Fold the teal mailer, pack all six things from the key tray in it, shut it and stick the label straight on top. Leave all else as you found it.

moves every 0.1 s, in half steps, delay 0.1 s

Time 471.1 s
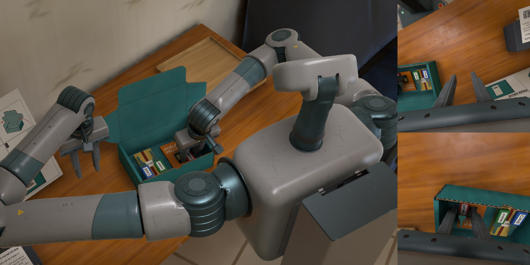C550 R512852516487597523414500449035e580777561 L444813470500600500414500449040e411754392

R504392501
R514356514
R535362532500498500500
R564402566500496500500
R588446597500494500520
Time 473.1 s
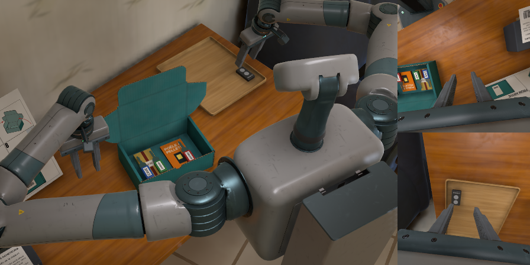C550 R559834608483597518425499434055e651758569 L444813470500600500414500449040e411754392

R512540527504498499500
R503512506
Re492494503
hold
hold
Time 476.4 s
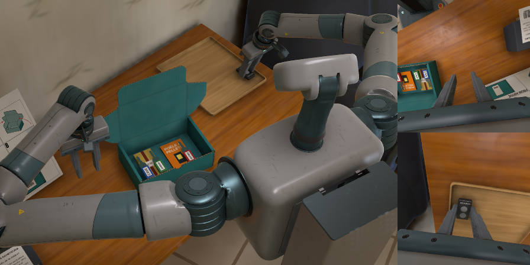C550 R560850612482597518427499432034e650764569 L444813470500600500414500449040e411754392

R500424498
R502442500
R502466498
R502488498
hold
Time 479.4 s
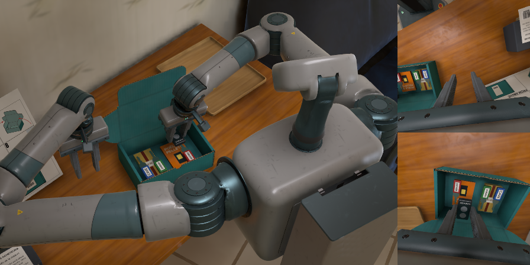C550 R499835517487597522414500449034e570766559 L444813470500600500414500449040e411754392

R497604494
R504572497
R504540499
R502522500500500500514
R502512500500500500511
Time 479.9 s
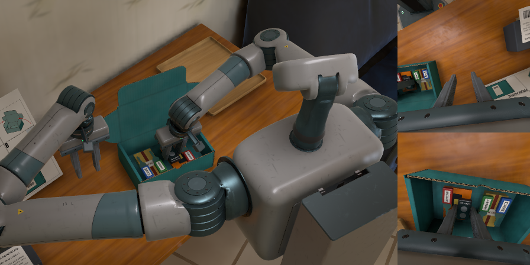C550 R498850516487597522414500449040e570775557 L444813470500600500414500449040e411754392

R502504500
hold
hold
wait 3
R504498501
hold
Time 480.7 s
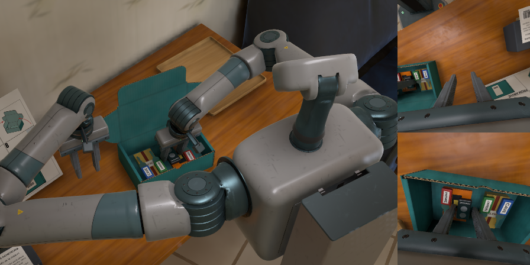C550 R498851516487597522414500449045e570775557 L444813470500600500414500449040e411754392

hold
hold
hold
R502450500 L522490515500522500500
R502400498500502500500 L543480530500544500500
R505358495498508500500 L561474544500562500500
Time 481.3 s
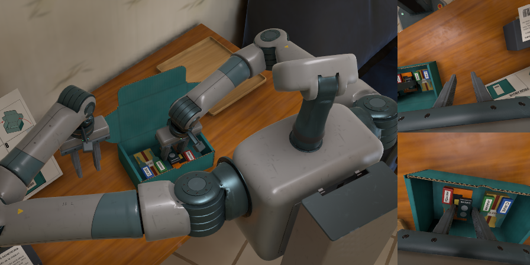C550 R498845516486597522414500449045e570772558 L446812472500600500409500458040e411754396

R512348488496518501494 L565472546500566500500
R530356484492538501500 L567472547500568500500
R548368485490558501500e506410515 L567470545500568500500
R575396506486574502500e538418525 L567470547500568500500e505494594
R597418533486584502500e575410542 L567472547500568500500e509490594
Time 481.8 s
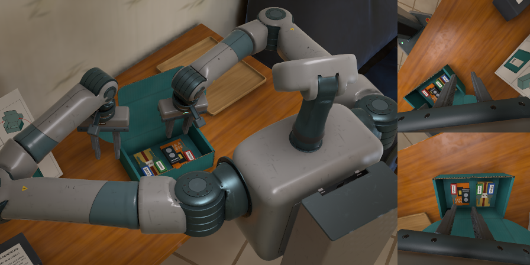C550 R505817514491598520403496475039e571754561 L459807482500600500400500505040e411755415

R613438555484588502500e605430546 L567470547500568500500
R620446564484590502500e630450551 L567472547500568500500
R621452568482590502500e642472545 L565472547500568500500
R621452568482588502500 L565472547500568500500e523476590
R621452568484588502500 L565472547500568500500e524462587
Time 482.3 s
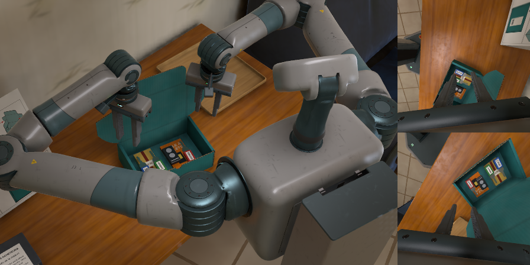C550 R528805527499599511408494538039e596743571 L472801492500600500414500551040e414751434

R621452568484588502500 L565472546500568500500
R619452568484590502500 L567472545500568500500
R612454563484584502500 L563472544502564500500
R579466546490560501500 L547480532502546500500
R543482522494532501500
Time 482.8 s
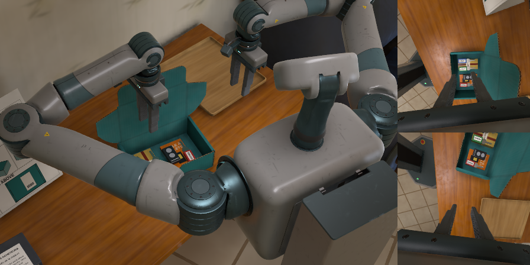C550 R551796541499600500445500584039e628740573 L485796502500600500446500584040e420746450

hold
hold
hold
hold
R502498500
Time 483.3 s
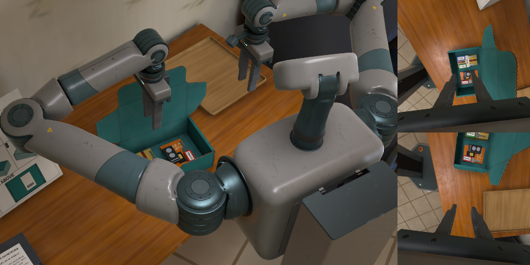C550 R552796542500600499449500586039e631740573 L486796502500600500449500586040e420746452

hold
B494503500
B482510500
B469517500
B459522501
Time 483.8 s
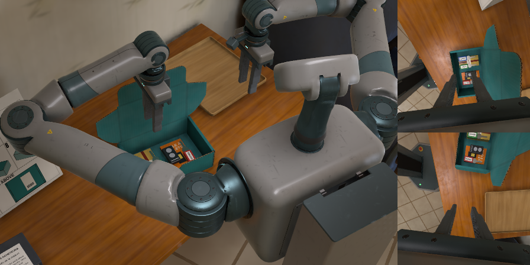C550 R553796536500600499449501586039e631740566 L486796496500600499449500586040e420746444

B451527501
B446530501
B444530500
B447528500
B452526500
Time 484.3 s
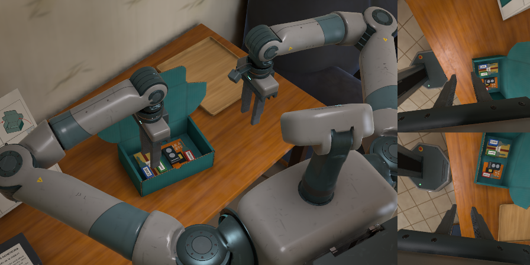C550 R553795503500600500449500586039e632740535 L487796463500600500449500586040e422746413

B461521501
B472515501
B485508500
hold
hold
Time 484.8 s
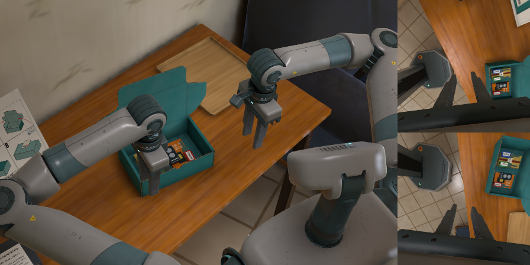C550 R554795489500600500449500586039e632740520 L487796449500600501449500586040e422746398

hold
hold
hold
hold
hold
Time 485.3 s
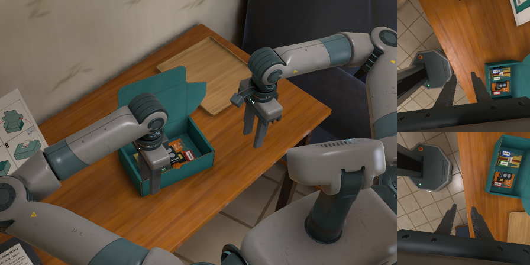C550 R554795489500600500449500586039e632740521 L487795449500600500449500586040e422746399

hold
hold
hold
hold
R478496533 L481496535e503476504
R453492571 L458492575e508470513
